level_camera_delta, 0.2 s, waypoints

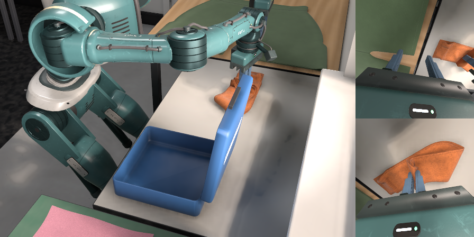R 191 747 1124, 0 100 -1, -60 -1 -80, 6. L 264 672 1329, 0 100 0, -33 0 -94, 61. Base. Camera 785, -1 62 79, 100 1 0

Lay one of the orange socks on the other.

R497483497500500500529 L498501495500500499500 B500500500
